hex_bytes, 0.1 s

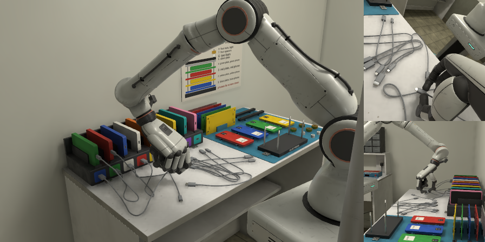R -50 539 1004, -9 99 11, 91 13 -39, 0, tips 24 52 154, 26 81 156, 9 63 92, -14 60 82, -31 59 74. Base. Camera 572, -1 34 94, 100 2 0

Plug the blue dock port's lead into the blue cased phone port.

7EE7D17CD8A377F7D3FFF80D8127F68008008008008007F080280C7F4800800800800800800
